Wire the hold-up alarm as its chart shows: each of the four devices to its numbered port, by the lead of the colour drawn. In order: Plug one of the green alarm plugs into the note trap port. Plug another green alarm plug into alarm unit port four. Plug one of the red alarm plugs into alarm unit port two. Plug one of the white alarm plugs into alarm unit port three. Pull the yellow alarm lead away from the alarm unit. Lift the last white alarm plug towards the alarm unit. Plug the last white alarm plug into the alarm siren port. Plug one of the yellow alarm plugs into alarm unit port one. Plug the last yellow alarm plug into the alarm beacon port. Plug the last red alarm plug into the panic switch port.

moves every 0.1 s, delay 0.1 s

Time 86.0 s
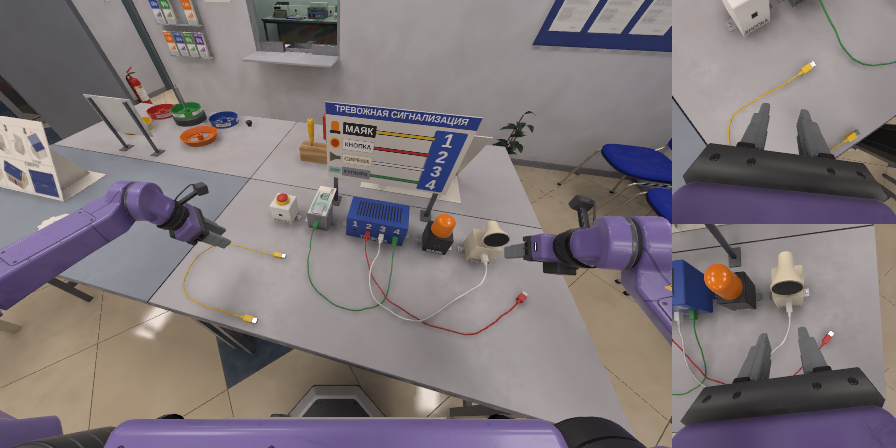C549 R608615325507587549599500485039e629597223 L422629348540589523550500413040e368575258 E500549

L534516513500536501500e523503546
L535519513500536501500e527503547
L534522511500533501500e529507544
L532525509500530501500e529508539
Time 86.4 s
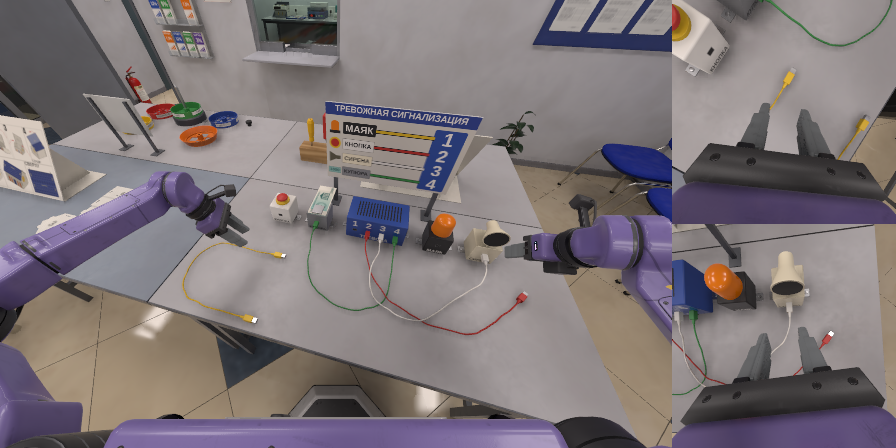C549 R608615325507587549599500485039e629597223 L434634353545589504509500400040e376576274 E500549

L526526505500522501500e524508529
L518522502501513501500
L510515500501505500500
L504508499
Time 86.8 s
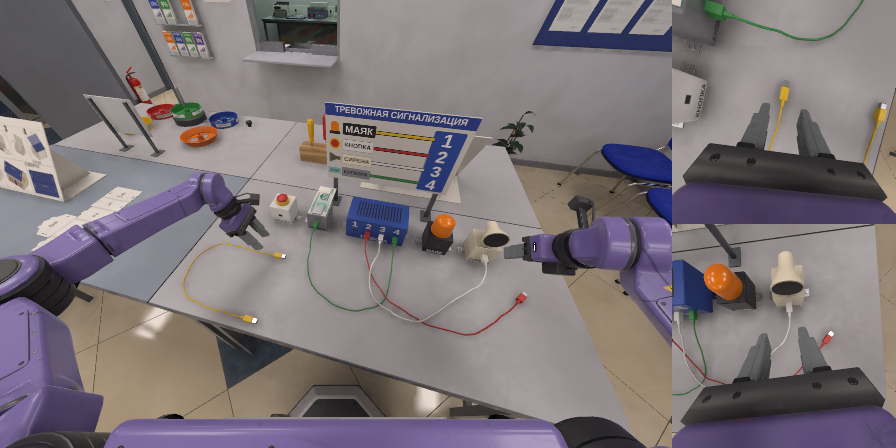C549 R608615325507587549599500485039e629597223 L443643355543590491480499402040e384580285 E500549

hold
L501501500500500500500
hold
L500500500
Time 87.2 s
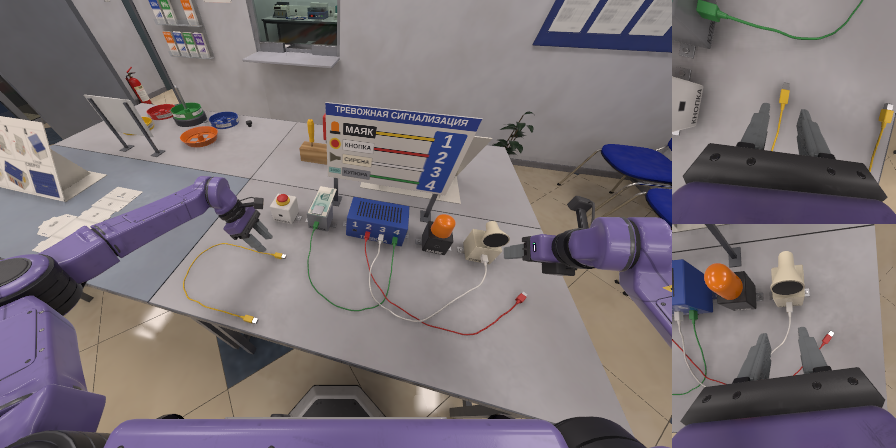C549 R608615325507587549599500485039e629597223 L444646355543590491479500402040e385581286 E500549

L500501500
L504508499
L509517498
L512523497
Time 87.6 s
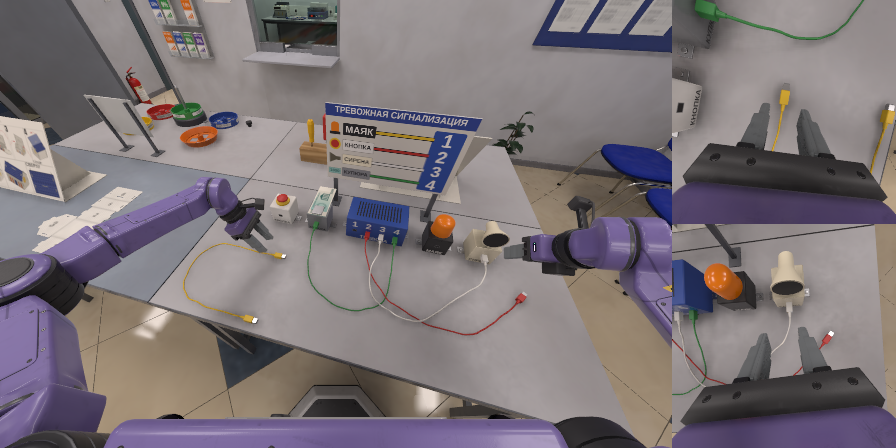C549 R608615325507587549599500485039e629597223 L446648355543590491479500402040e386581287 E500549

L512523497500501500500
L510520497
L508517497
L507515498
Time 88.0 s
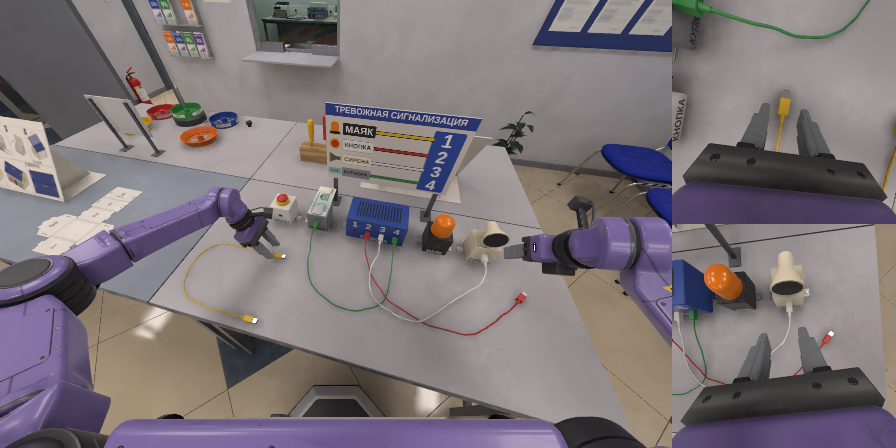C549 R608615325507587549599500485039e629597223 L449655354543590490478500403040e387584288 E500549

L506514499
L505510499
hold
hold
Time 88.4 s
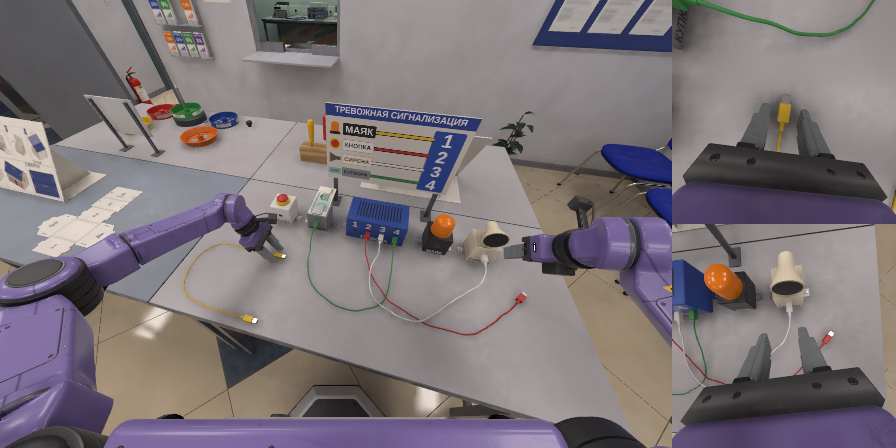C549 R608615325507587549599500485039e629597223 L451659353543590490478500403040e388586288 E500549

L500499500500500500460
hold
hold
L500500500
